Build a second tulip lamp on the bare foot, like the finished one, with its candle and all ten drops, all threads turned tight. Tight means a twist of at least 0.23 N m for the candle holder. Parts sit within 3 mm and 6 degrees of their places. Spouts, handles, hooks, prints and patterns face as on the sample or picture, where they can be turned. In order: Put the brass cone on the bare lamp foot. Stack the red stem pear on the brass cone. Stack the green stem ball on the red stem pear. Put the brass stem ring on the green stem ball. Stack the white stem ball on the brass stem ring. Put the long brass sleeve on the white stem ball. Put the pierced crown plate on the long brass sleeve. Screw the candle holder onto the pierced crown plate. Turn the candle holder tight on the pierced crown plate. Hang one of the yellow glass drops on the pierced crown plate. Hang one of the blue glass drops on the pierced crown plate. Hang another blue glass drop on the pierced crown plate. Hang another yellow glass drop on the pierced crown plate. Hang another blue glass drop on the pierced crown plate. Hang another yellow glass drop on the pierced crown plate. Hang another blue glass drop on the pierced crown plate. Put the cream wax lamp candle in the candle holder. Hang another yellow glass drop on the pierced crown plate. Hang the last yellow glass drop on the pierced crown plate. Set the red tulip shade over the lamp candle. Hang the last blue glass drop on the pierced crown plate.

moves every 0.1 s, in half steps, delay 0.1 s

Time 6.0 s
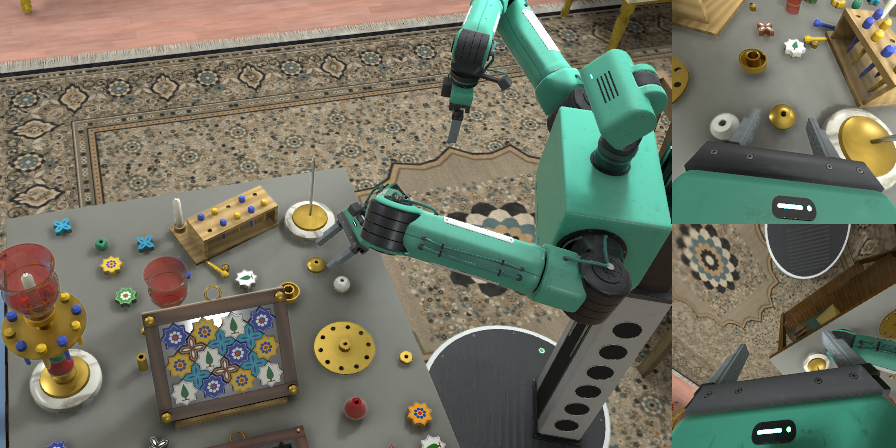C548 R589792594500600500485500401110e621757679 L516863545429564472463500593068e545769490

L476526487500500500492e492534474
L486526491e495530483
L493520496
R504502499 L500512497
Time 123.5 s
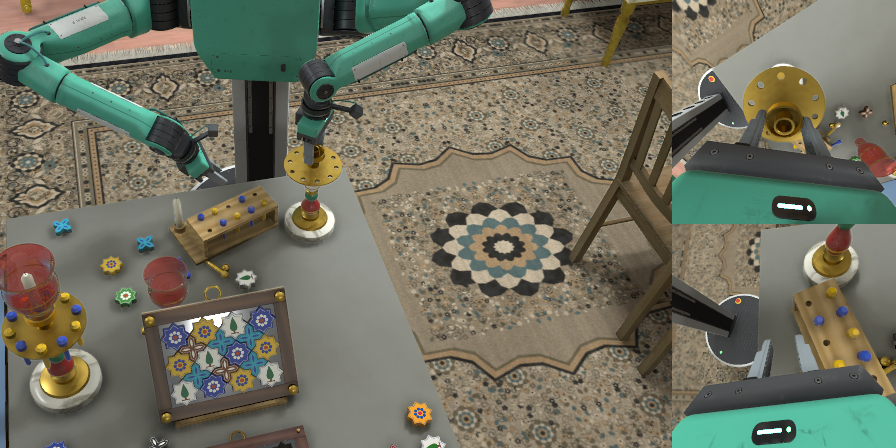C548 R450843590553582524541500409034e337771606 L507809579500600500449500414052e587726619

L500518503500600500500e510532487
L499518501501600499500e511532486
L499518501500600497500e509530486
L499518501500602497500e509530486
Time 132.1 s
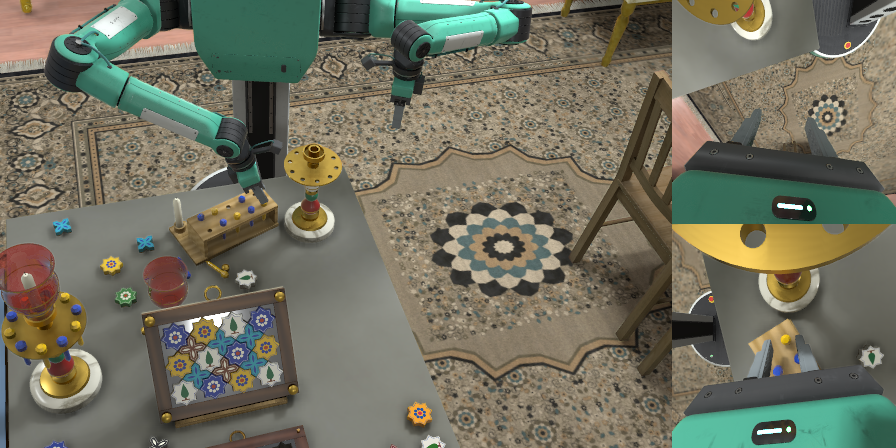C548 R478844577533594509525500403034e374757587 L558797604500600500519500598065e626764663

hold
L496500501
hold
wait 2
R504516501
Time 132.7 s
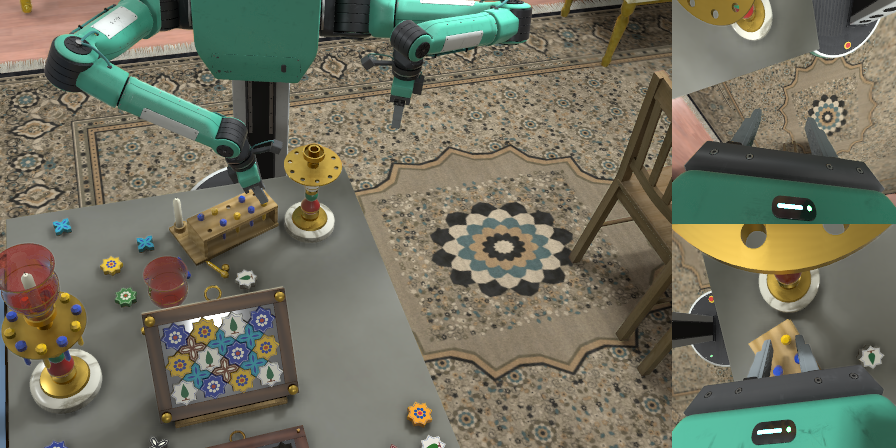C548 R478844577533594509525500403034e374757587 L557797604500600500519500598065e626763662

R510532502500500500492
R507536501
R503528503
R500516503
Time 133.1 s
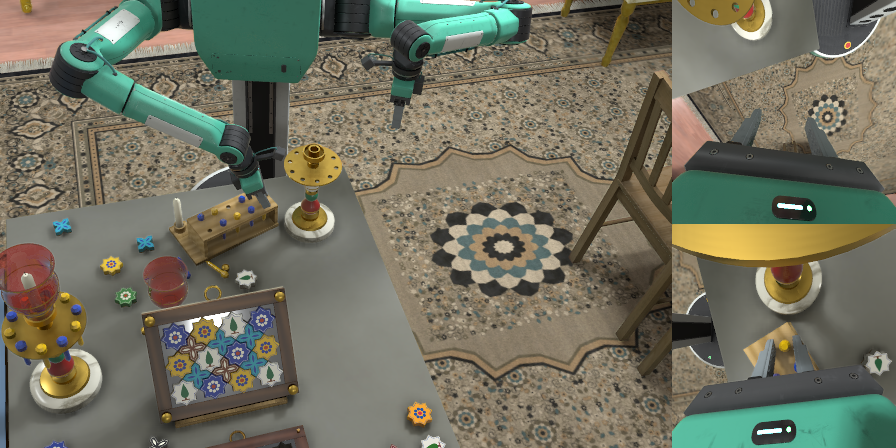C548 R479851577533594509525500403026e376761585 L557797604500600500519500598065e626763662

hold
hold
R499500501500500500474
hold
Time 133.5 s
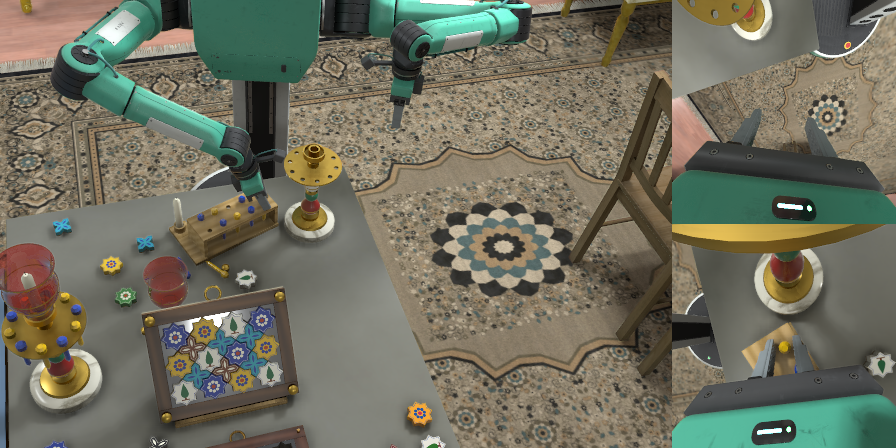C548 R479851577533594509525500403024e377761585 L557797604500600500519500598065e626763662

hold
hold
R499498501
R499480501
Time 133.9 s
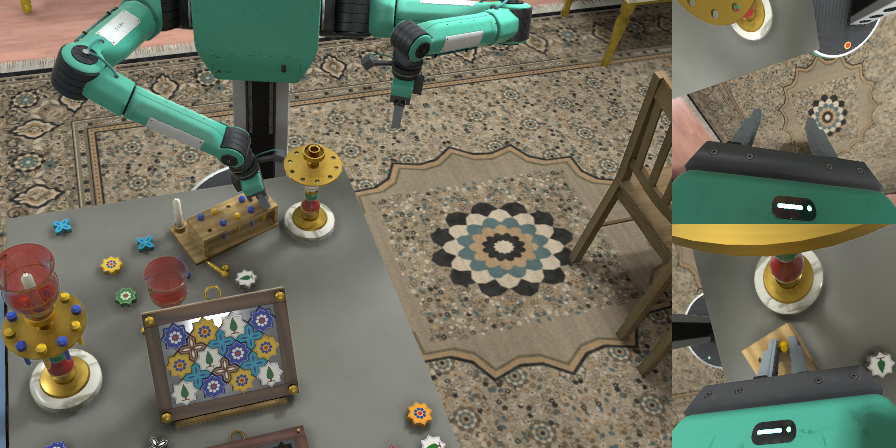C548 R479851577533594509525500403016e377761585 L557797604500600500519500598065e626763662

R499456501
R497434503e490456513
R499420501500502500500
R507412490500504500500
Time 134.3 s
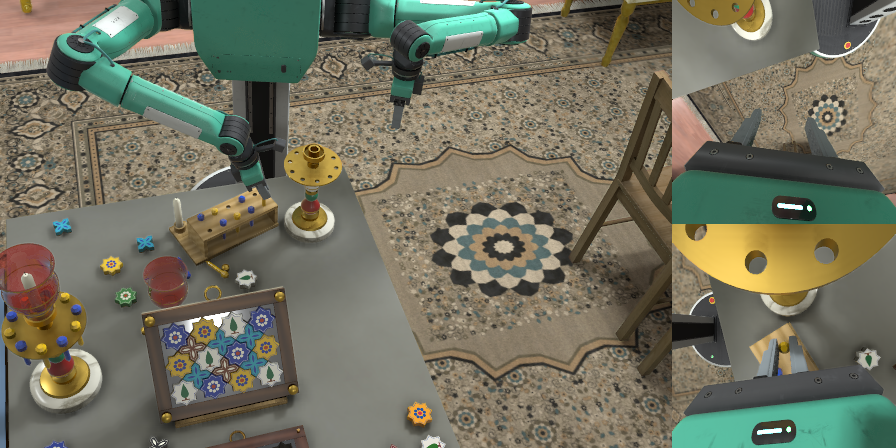C548 R480835577533594508524500403016e375753587 L557797604500600500519500598065e626763662

R517410478500508500500
R529410464500514500500
R537408452500518500500
R539410448499518499500e538458505
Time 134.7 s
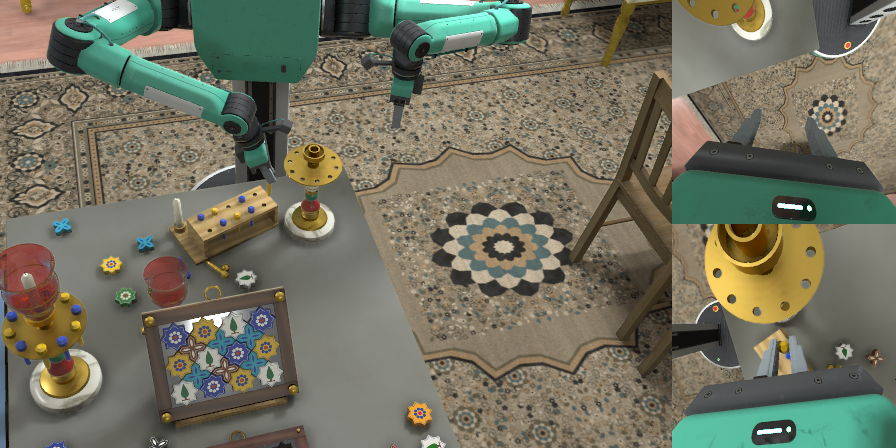C548 R487815568534594505514500401016e378745589 L557797604500600500519500598065e626763662

R539412448499518499500e540458506
R543410452500520497500e548460506
R550412460500522500500
R565424478500526500500
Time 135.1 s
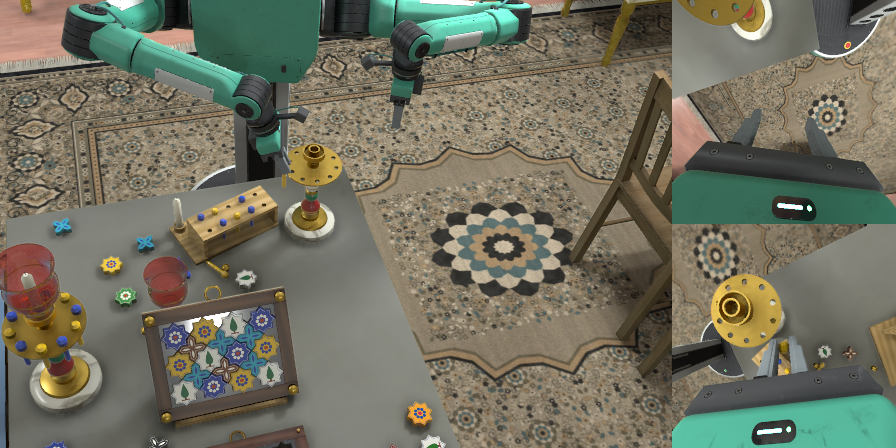C548 R497796558534594500498500400016e389737590 L557797604500600500519500598065e626764662

R579440501500530500500 L500500503
R587470529499530499500
R581500552497526500500
R562516554500520500500
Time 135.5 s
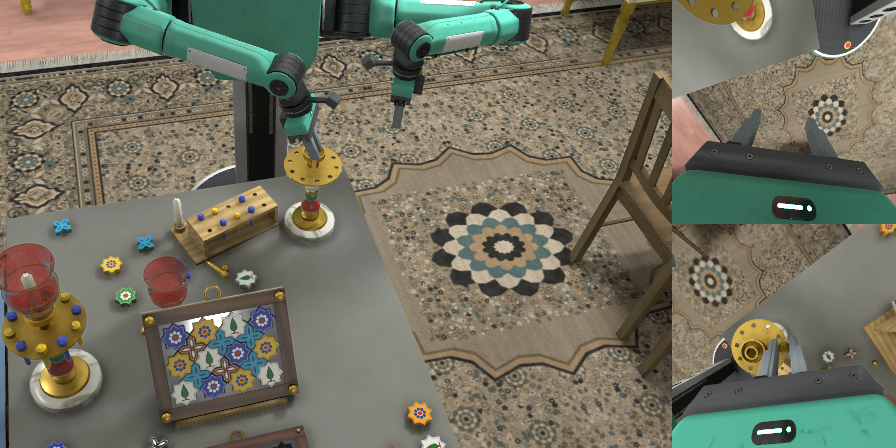C548 R514791563533594493479500402016e405728593 L558797604500600500519500598065e626764662

R542516543500514500500
R521512524
hold
hold
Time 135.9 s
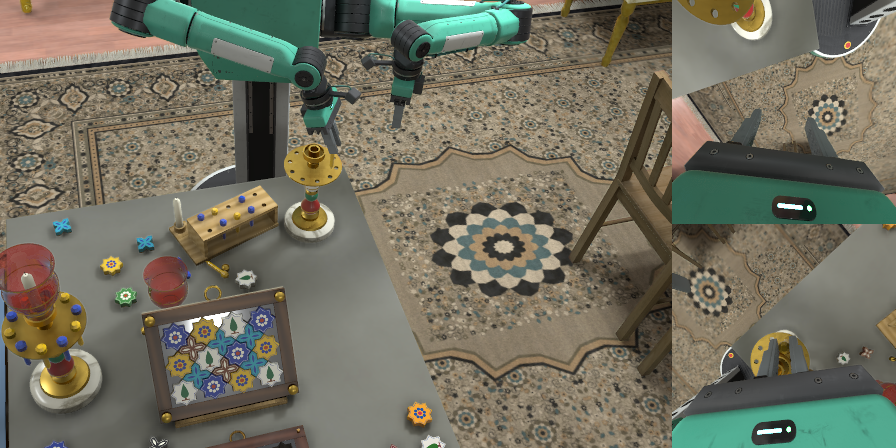C548 R520793569533594491473500404016e411726595 L558796604500600500519500598065e626763662

R497500503
hold
hold
hold
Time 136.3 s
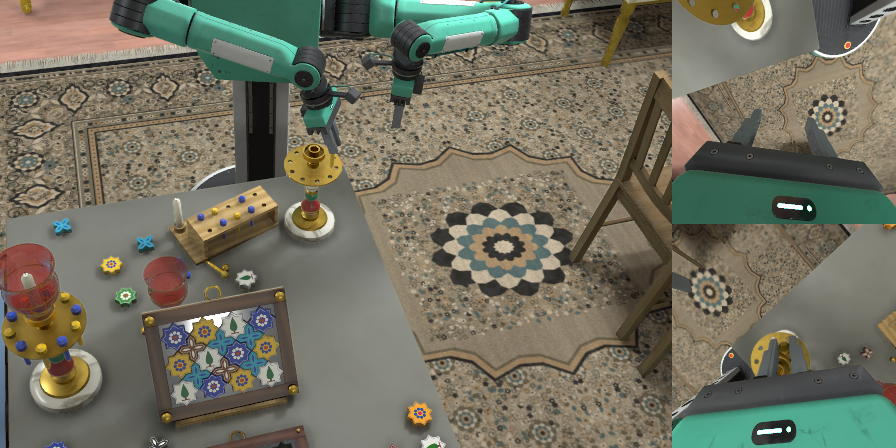C548 R520793569533594491473500404016e411726595 L558797604500600500519500598065e626764662

hold
R496500504
hold
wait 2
R494520500e503502497
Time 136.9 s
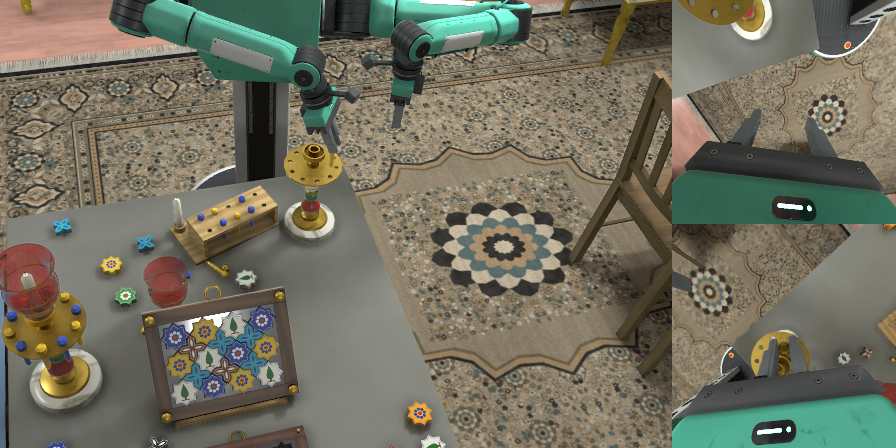C548 R519793569533594491473500404016e411726595 L558797604500600500519500598065e626764662

R493538501e503508494
R494548500e504514493
R496550501
R497560503
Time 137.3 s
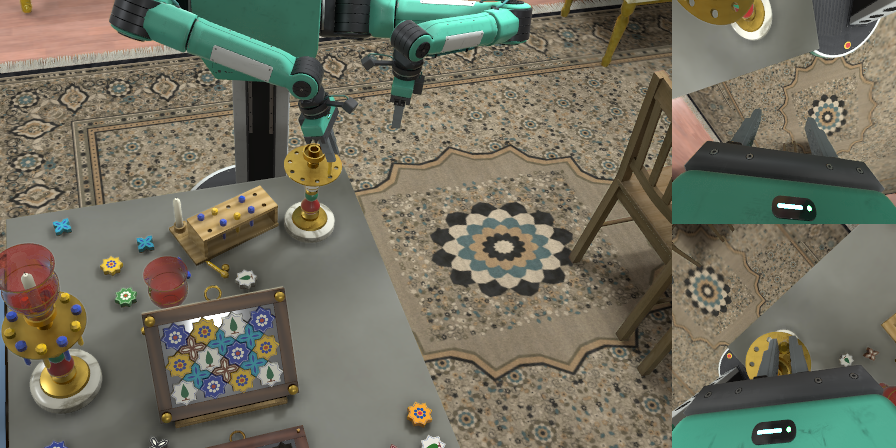C548 R519802569533594491473500404016e412728593 L558797604500600500519500598065e626764662

R497570503
R499562501
R499544501500502500510
R497522503
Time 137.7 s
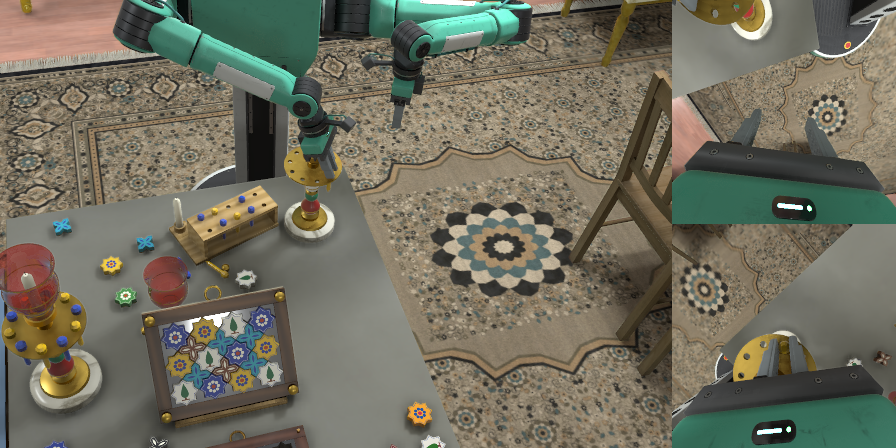C548 R519815569533594491473500404022e413733591 L558797604500600500519500598065e626763662

hold
hold
hold
hold
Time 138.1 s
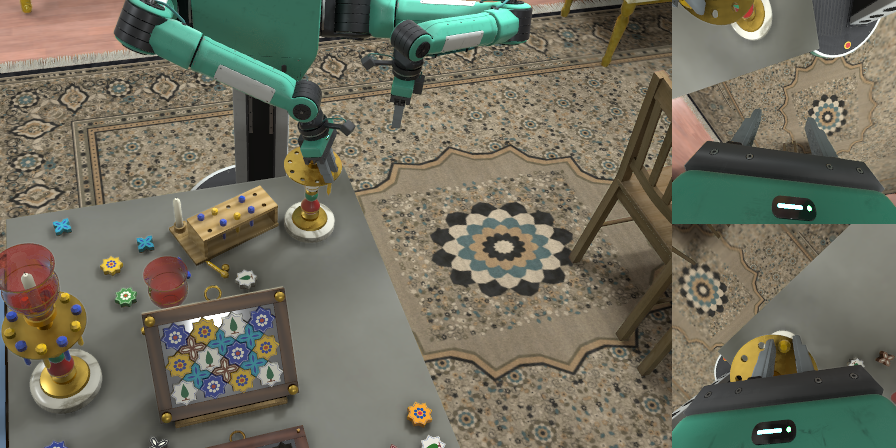C548 R519815569533594490473500404026e414733591 L558797604500600500519500598065e626763662

hold
hold
R497498503
R497484503
R496468501
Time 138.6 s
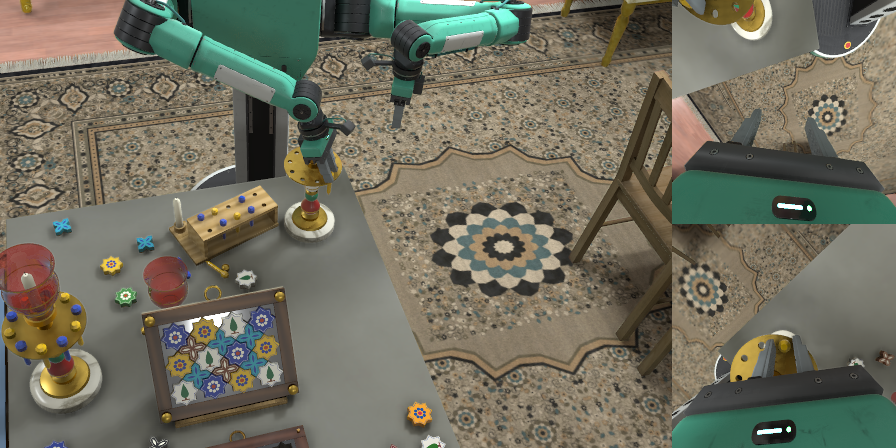C548 R519813569533594491473500404026e413733591 L558797604500600500519500598065e626764662

R486456494499494499500
R470454484500488500500
R444468465500480500500
R426490453500470500507
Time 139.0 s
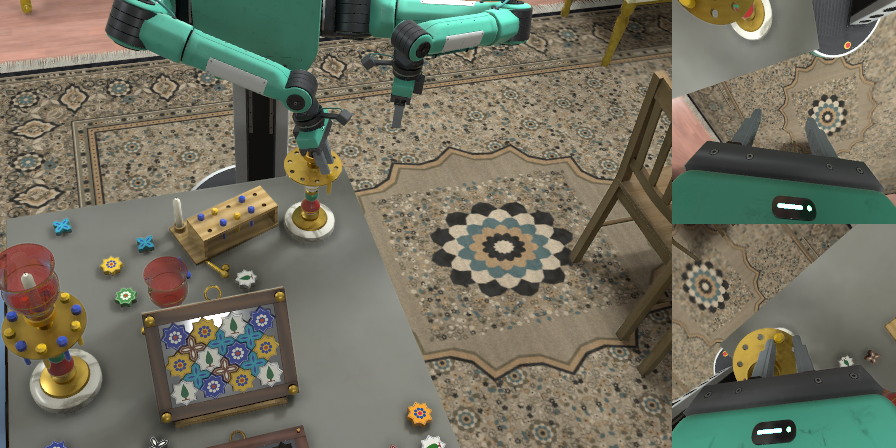C548 R513806565533594493481500402026e405733590 L558796604500600500519500598065e626763662

R416506451501466499500e427542482
R414518461500466500500
R415536479499466499500
R418556499500468500500
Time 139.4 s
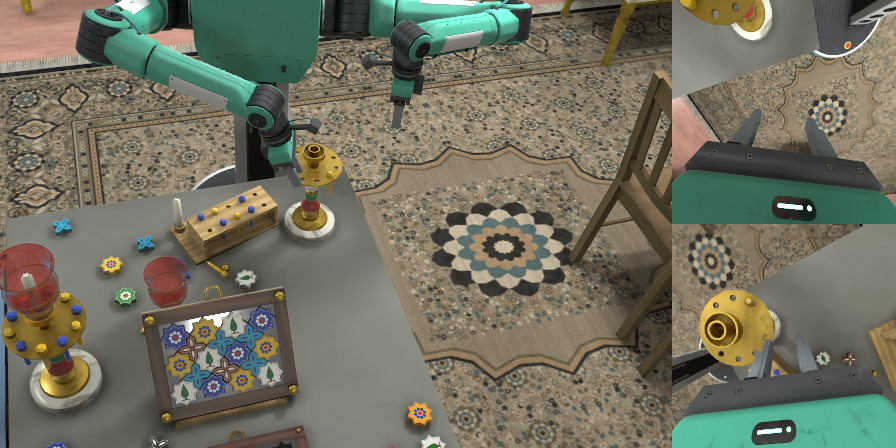C548 R495809556535594502507500400033e389743587 L558797604500600500519500598065e626763662

R429570516500472500500
R439580532499476501500
R446582539499478501500e456536501
R447584540500480500500e458536502
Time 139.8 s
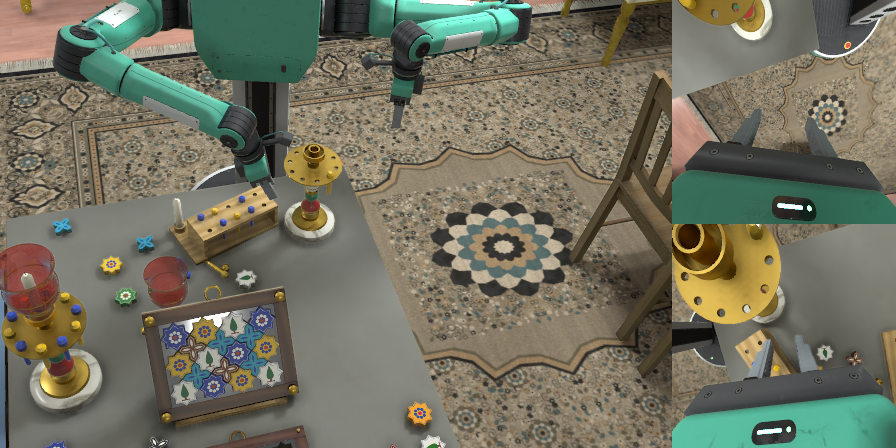C548 R481825562533594508526500403033e377752587 L558797604500600500519500598065e626764663

R447580538500480500500e459536504
R450578538500480500500e465536504
R459564532500484500500e470532504
R469546522500488500500
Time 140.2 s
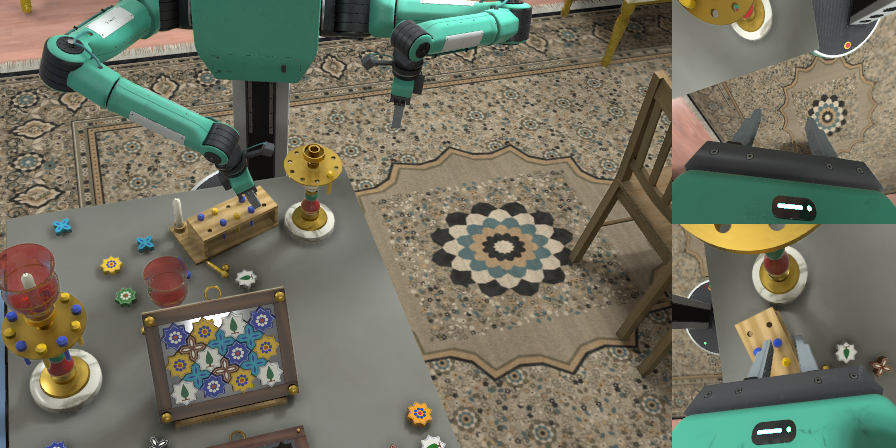C548 R471841569532594513539500408033e369760588 L557796604500600500519500598065e626764663

R481526513
hold
hold
hold
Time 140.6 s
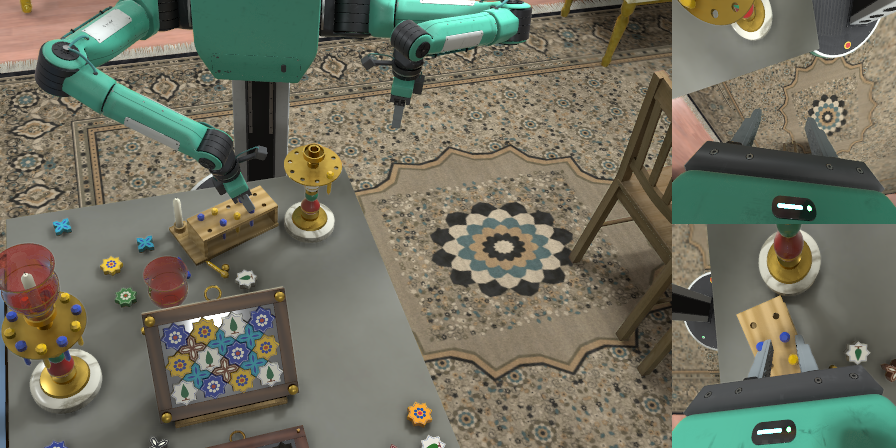C548 R469844570532594514541500409033e367762588 L558797604500600500519500598065e626764663

hold
R508514506
R517528509500500500493
R514534506
R506528503
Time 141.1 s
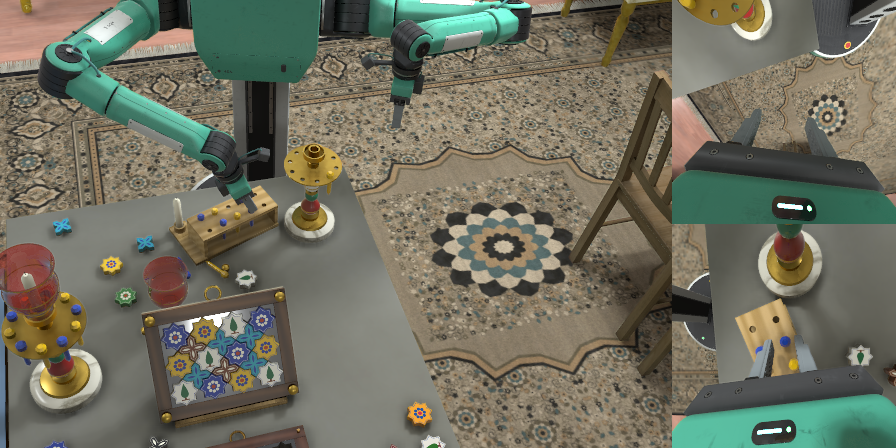C548 R472848571531594514541500409026e370765587 L558797604500600500519500598065e626764663

R500518503
hold
hold
R499500501500500500474
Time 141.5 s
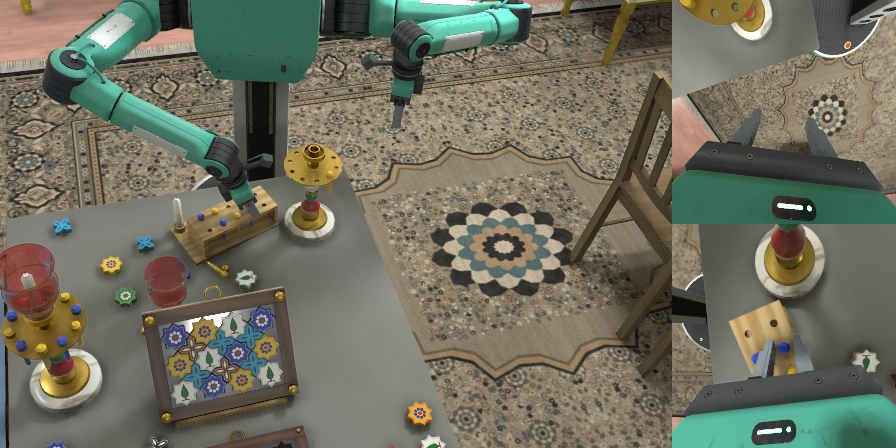C548 R472851571531594514541500409026e370766586 L558796604500600500519500598065e626763662

hold
hold
hold
R497498503
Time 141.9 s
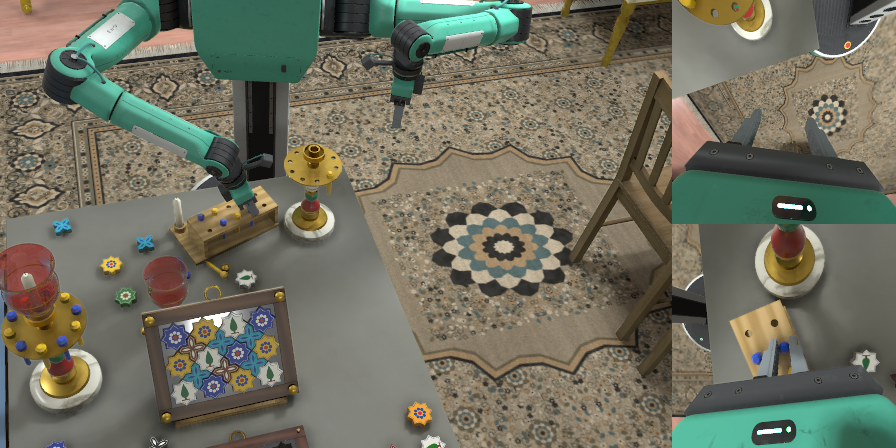C548 R472851571531594514541500409016e371766586 L558797604500600500519500598065e626763663

R497480503
R499456501
R500434503e497458508
R501420501
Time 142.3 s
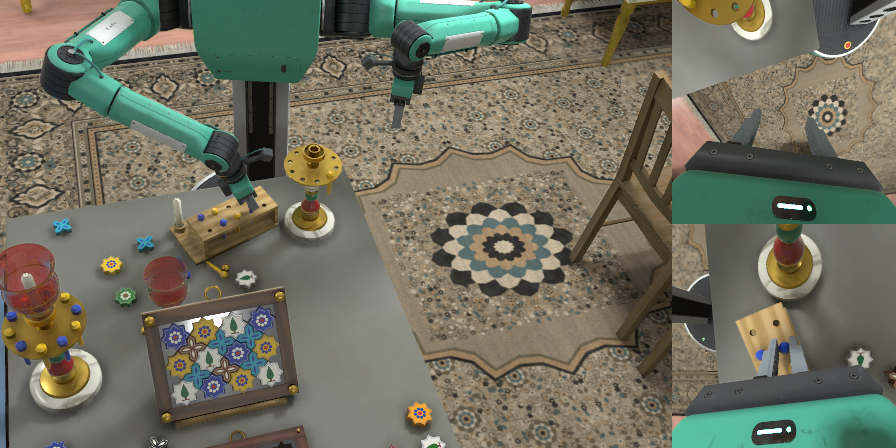C548 R472842571531594514541500409016e369761587 L558797604500600500519500598065e626763663

R513414496499500501500
R527414490499500504500
R544414482499498504500
R557418478499498504500
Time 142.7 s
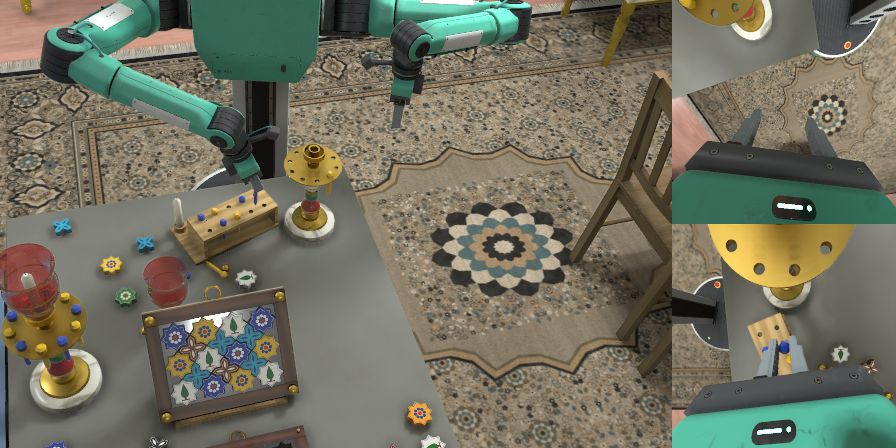C548 R478823569529595513542500409016e374752588 L558796604500600500519500598065e626763663

R562418475497500506500e574452495
R562416475497500506500e578450499
R561416477497500506500
R562420478496500504500
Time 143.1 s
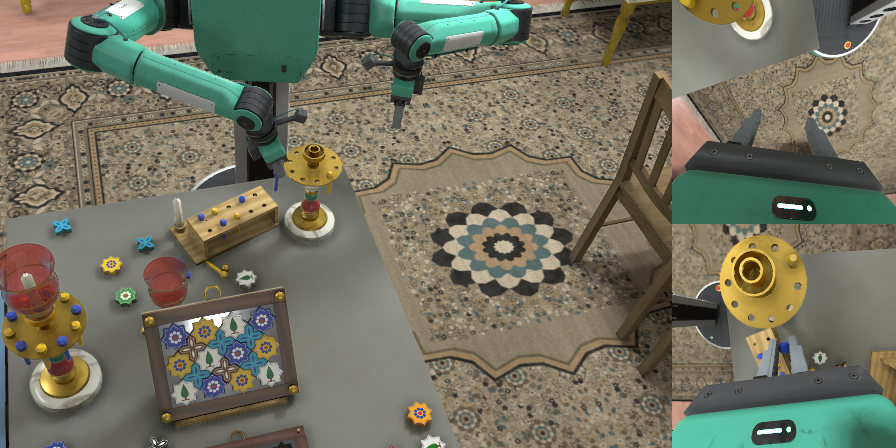C548 R492805563525596512542501409016e390742587 L558797604500600500519500598065e626764662

R572428491497500500500
R579442506501500496500
R569468522504500490500
R551492529506502486500
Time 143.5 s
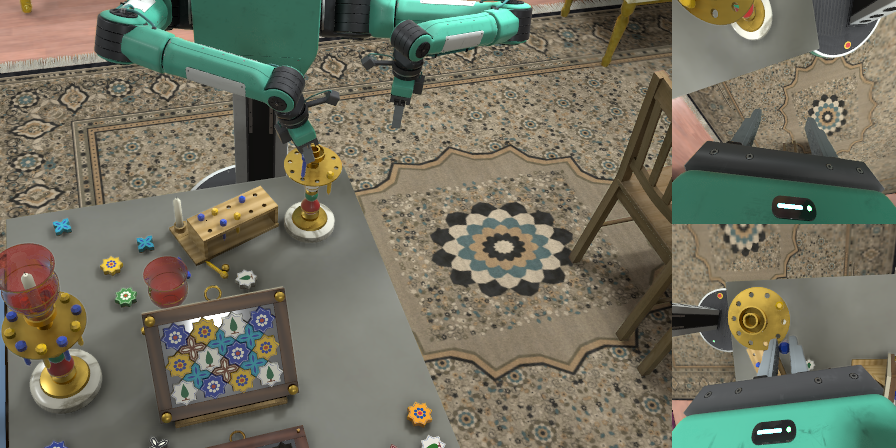C548 R509793564528595513542500409016e404739588 L558797604500600500519500598065e626763662

R524502521
hold
R500500503
hold
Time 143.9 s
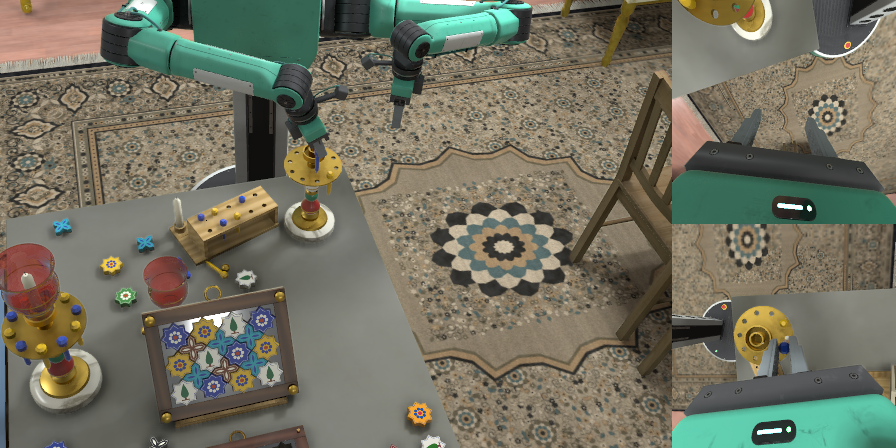C548 R512793566531594514541500409016e405740587 L557796604500600500519500598065e626763662

hold
hold
hold
R497516503
R499530501
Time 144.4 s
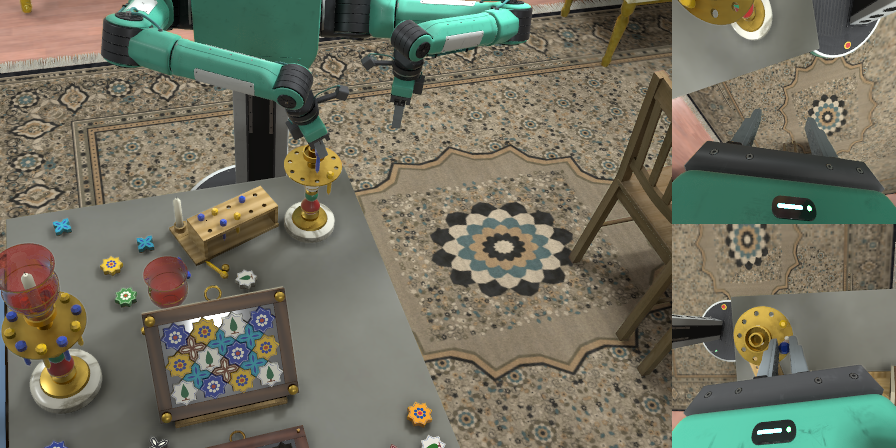C548 R512793566531594514541500409016e405741587 L558796604500600500519500598065e626763662

R499538501e501512496
R499540501e501512496
R500544503e503516494
R497546503499500499500e501520493
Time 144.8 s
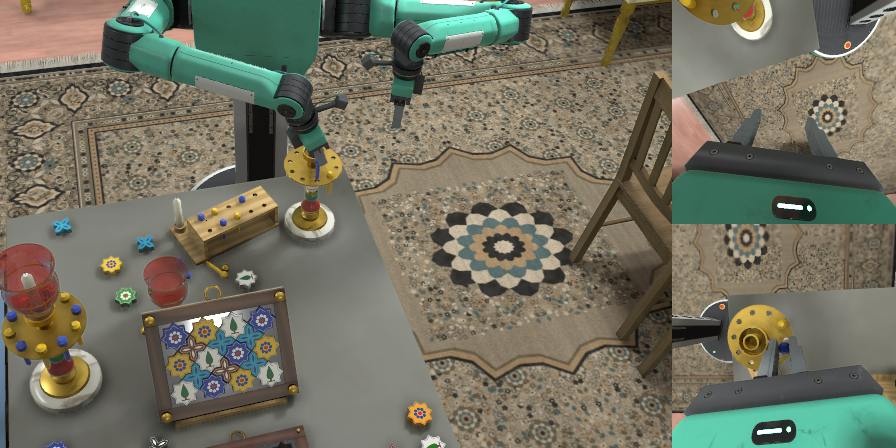C548 R512802565531594514541500409016e405744586 L558796604500600500519500598065e626763662

R497552503e503524492
R497558503e503526492
R499548501e507522493
R499534501500500500510e504514496
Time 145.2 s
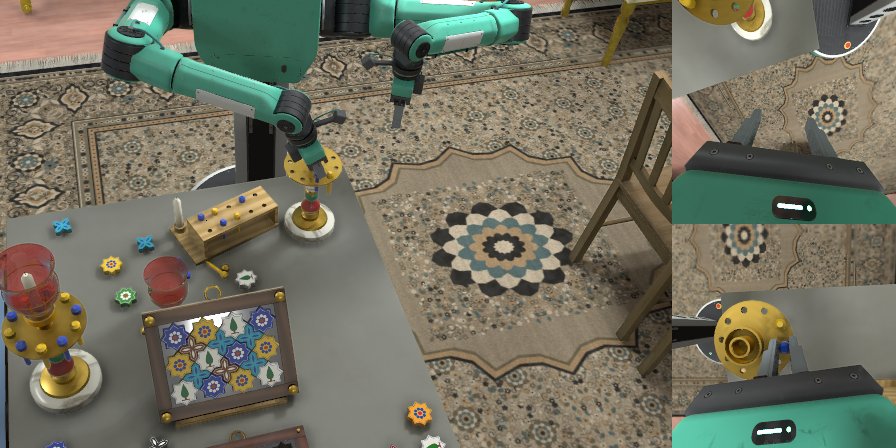C548 R512813566531594514541500409016e405749584 L558796604500600500519500598065e626763662

hold
hold
hold
hold
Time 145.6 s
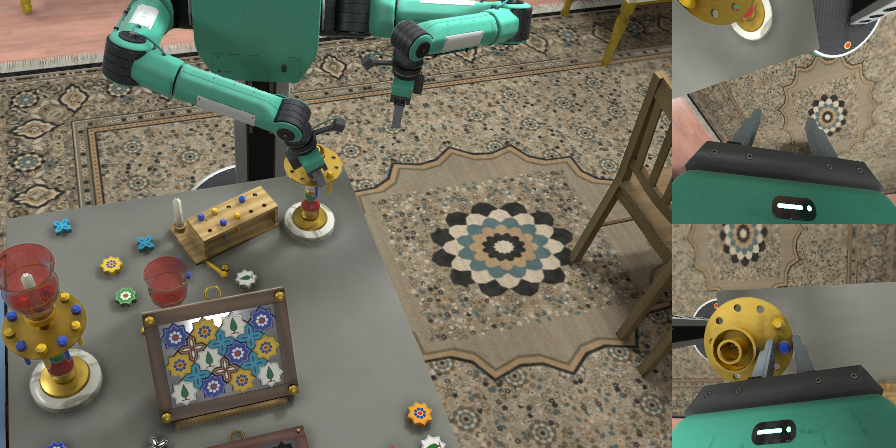C548 R512815565531594514541500409026e405750584 L558797604500600500519500598065e626763662

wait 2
R497484503 L503482494500494500500
R494468503 L509460483500488500500
R476462498500502500500 L516438473500484500500
R452468497500504500500 L520424466500480500500
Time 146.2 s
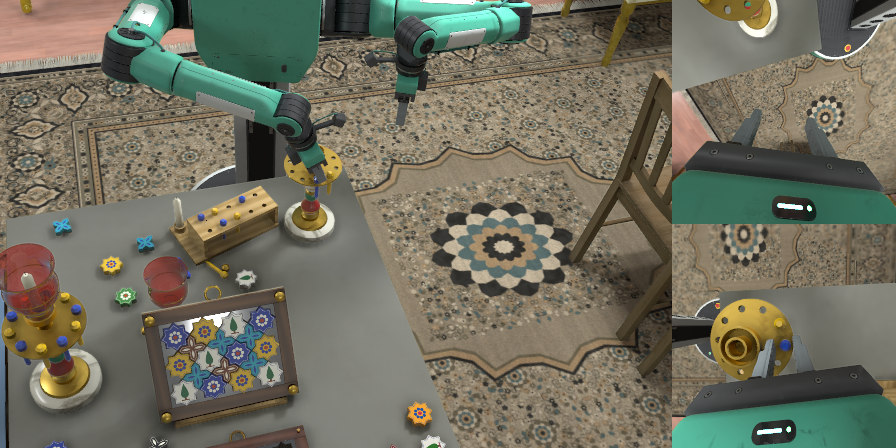C548 R510810565531594514541500409026e403747585 L560789600500600500512500599065e625761660

R424492494500506500500 L522416462499478499500e486458477
R401516490500508500507 L522412459499476499500
R390532490501510499500e404504513 L522412459499476499500
R388536492501510499500 L522416462500478500500
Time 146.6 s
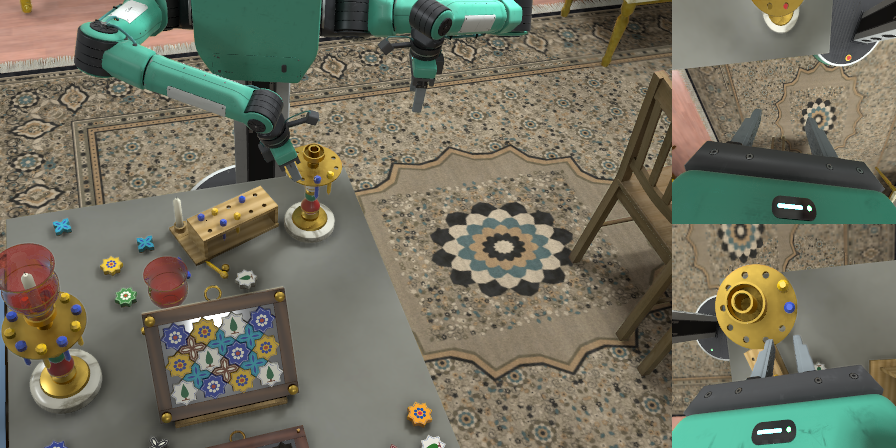C548 R491812563532594512535500406033e385746587 L565770591500600500494500600065e622752655

R395544502500510500500 L520434472500482500500
R402556512499510501500 L514452480499486499500e483464486
R418568527500508500500 L506476492e490472498
R433578540500506500500 L500492500e494486497
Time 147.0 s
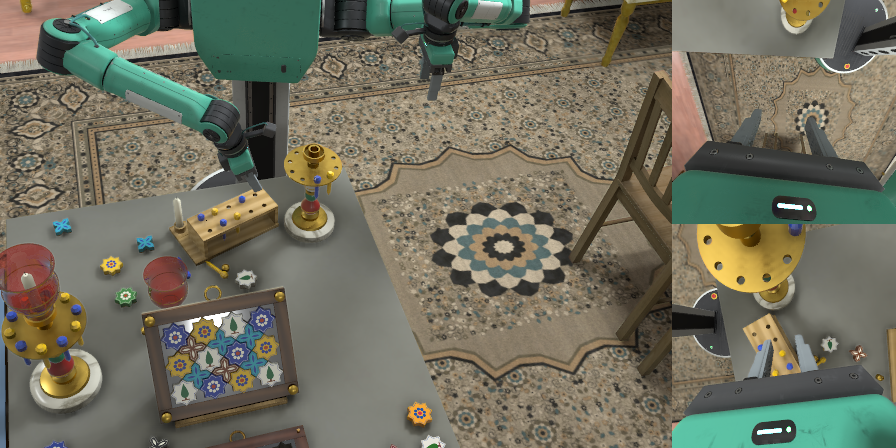C548 R470823565534594510529499404033e366750591 L569759586500600500484500599065e619746653

R453588552501506501500 L499500501500500500500
R471590559501504501500
R484574552500504500500
R490554541
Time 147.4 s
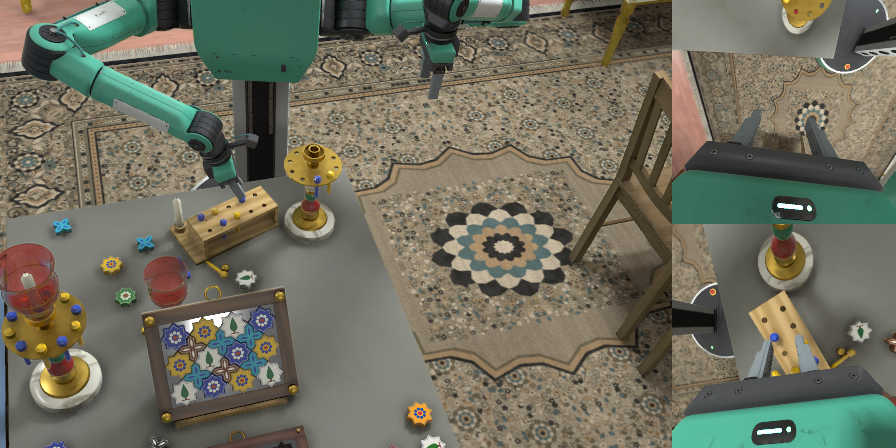C548 R463841576534594509525500403033e360756593 L569759586500600500484500599065e619746652

R494528523
hold
R499502501
hold
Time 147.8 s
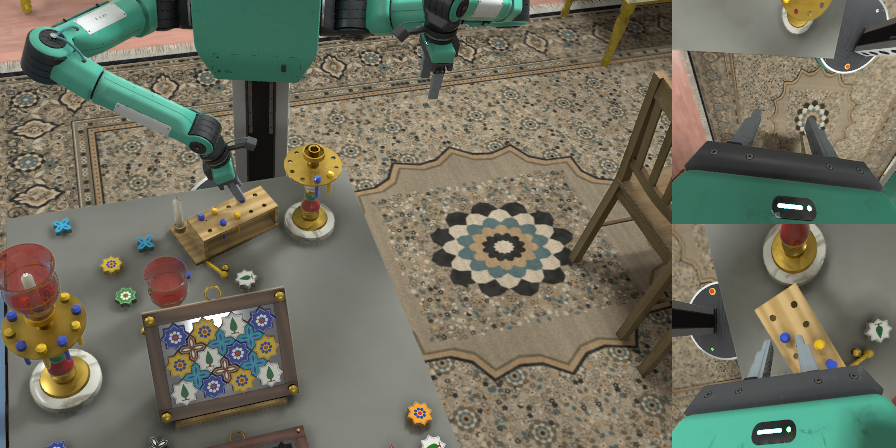C548 R463844579534594508525500403033e360758592 L569759586500600500484500599065e619746652

hold
R507516504e516498493
R516530504500500500493
R514534503
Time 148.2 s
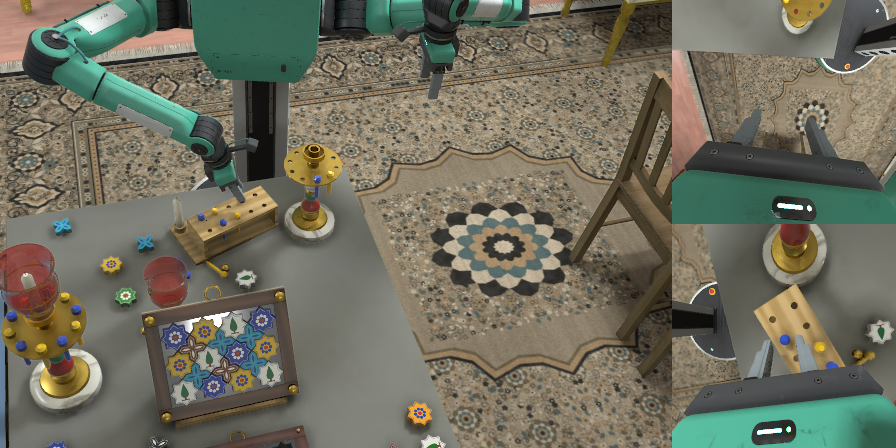C548 R465848579533594509525500403026e362758591 L569759586500600500484500599065e619746652

R506528503
R500516503
hold
hold
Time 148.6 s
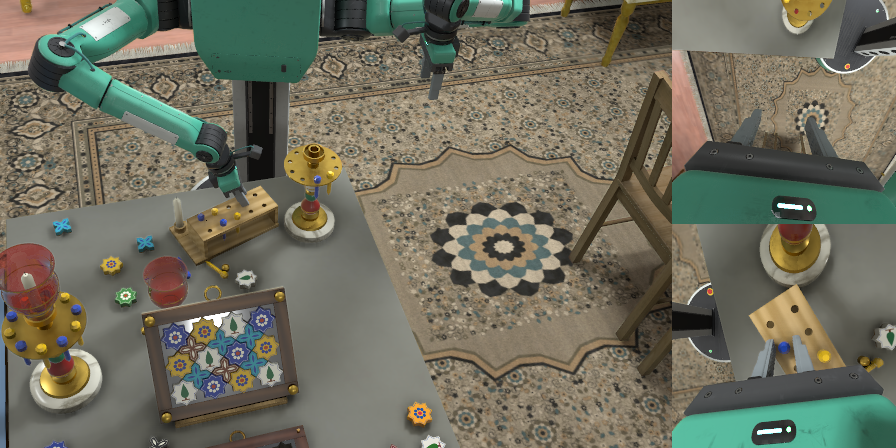C548 R466851579533594509525500403026e364760590 L569759586500600500484500599065e619746652

R499502501500500500474
hold
hold
hold
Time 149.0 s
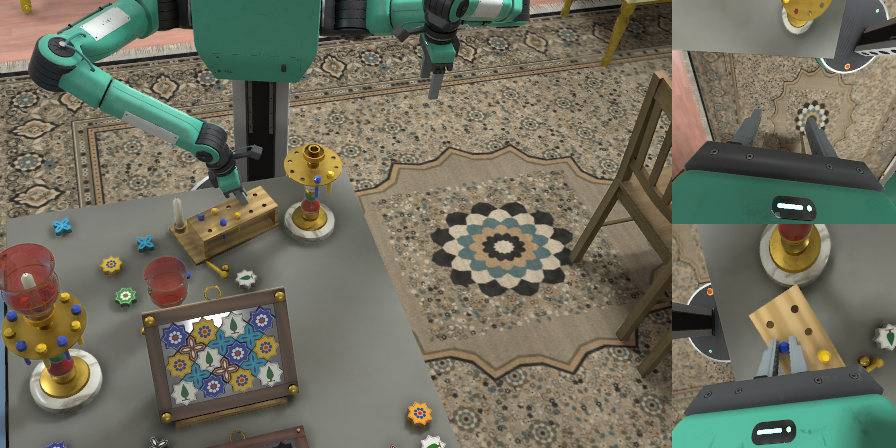C548 R466851579533594509525500403015e364760590 L569759586500600500484500599065e619746652

R499498501
R499480501
R499456501
R499434504
R500420503e491454517
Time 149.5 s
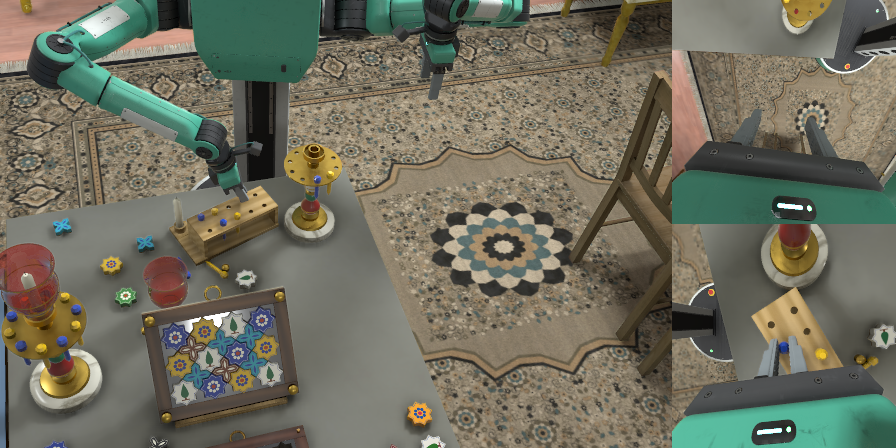C548 R466845579533594509525500403015e362756591 L569759586500600500484500599065e619746652

R510418496499500501500
R523418486
R540420478500500503500
R550422471499500504500
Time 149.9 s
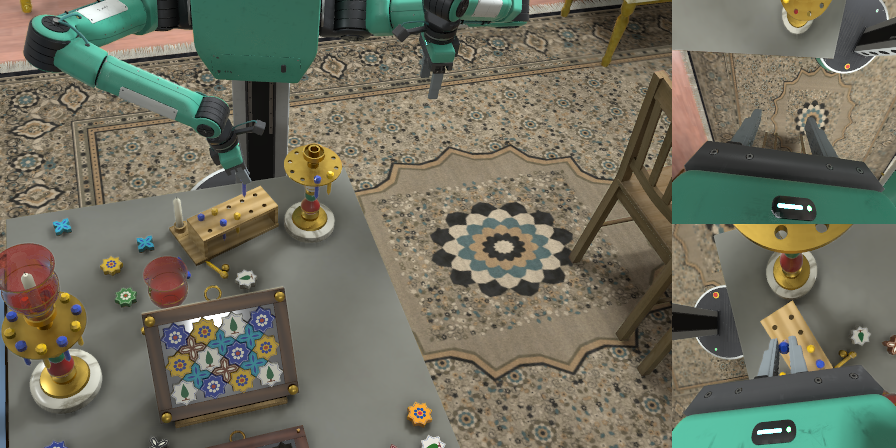C548 R469827577533594508525500403015e365747593 L569759586500600500484500599065e619746652

R554424469499500504500
R554424469499500504500e561460494
R554424469e565462495
R555422468499500504500
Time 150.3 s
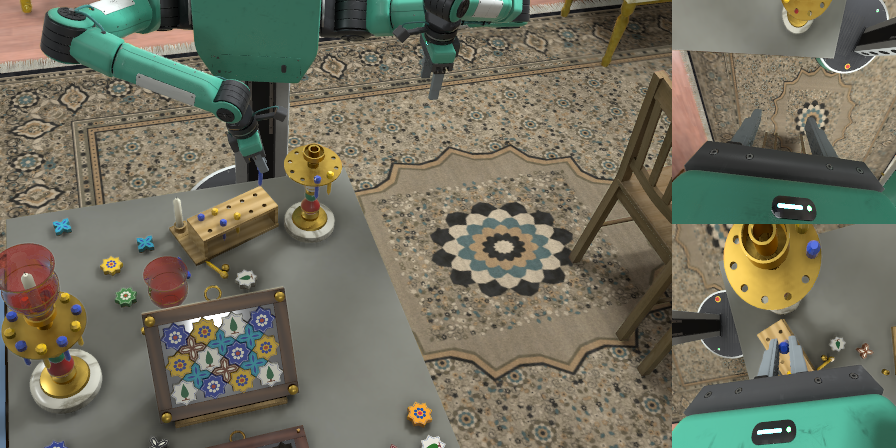C548 R481810570529595508525500403015e378739591 L569759586500600500484500599065e619746652

R554424469
R558426474497500503500
R567432482
R575444494
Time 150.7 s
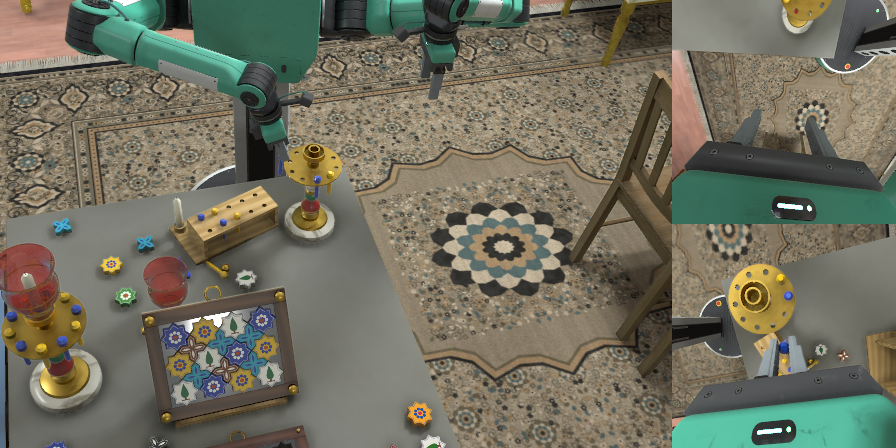C548 R494793563526596507525500403015e393734591 L569759586500600500484500599065e619746652

R585464515500500497500e583484502
R586488536501500496500e574490504
R579512552501500493500e557500501
R569528559502500490500e544508499
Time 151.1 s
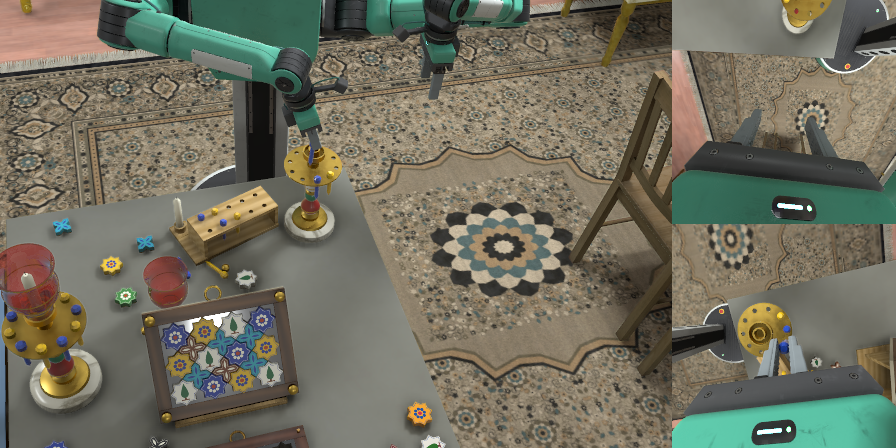C548 R513787567528596507525500403015e409732591 L569759586500600500484500599065e619745652

R549534553502500490500
R531528540 L497500503
R514516523
hold
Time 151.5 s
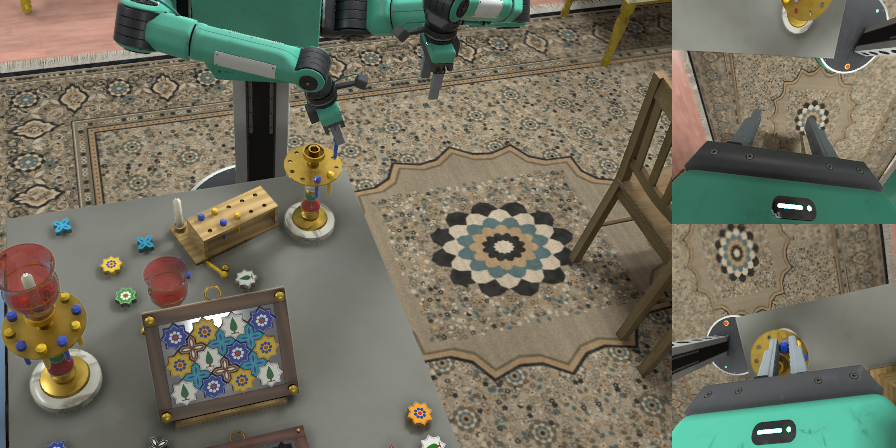C548 R523793577533594508525500403015e413733591 L569759586500600500484500599065e619746652

R497502503501500499500
R497502503
hold
hold
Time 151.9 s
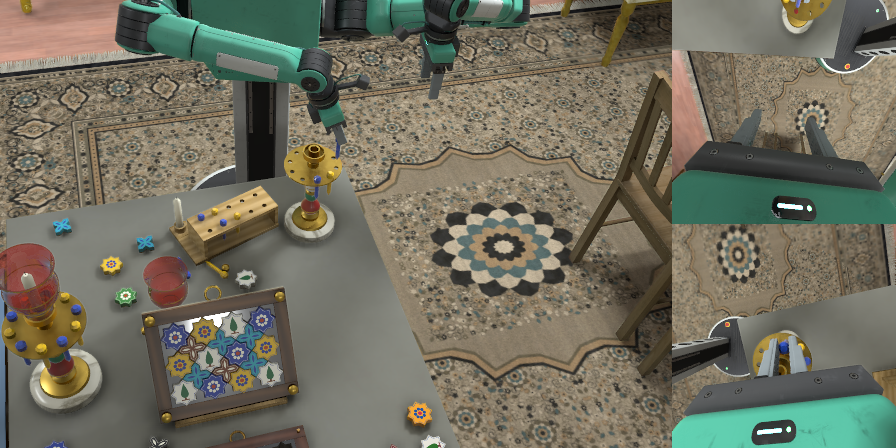C548 R523793577533594509525500403015e413734590 L569759586500600500484500599065e619746652

R497518503
R497538503
R497548503
R497550503499500499500
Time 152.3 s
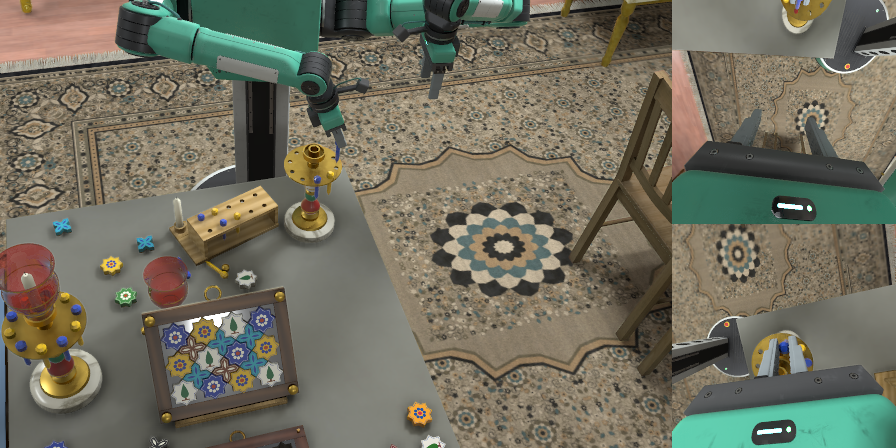C548 R523798577533594509525500403015e413737589 L569759586500600500484500599065e619746652

R497560503
R497568503
R497562503
R499546501500500500511
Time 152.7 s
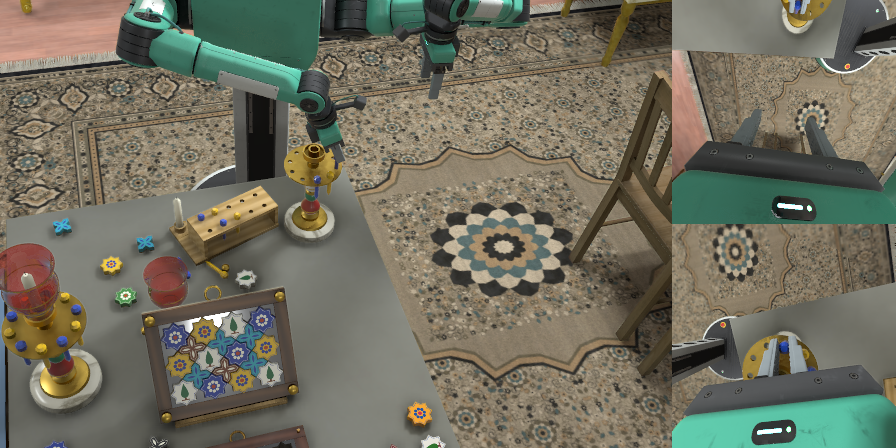C548 R523812578533594509525500403015e414742587 L569759586500600500484500599065e619746652

R499522501e507504499
hold
hold
hold
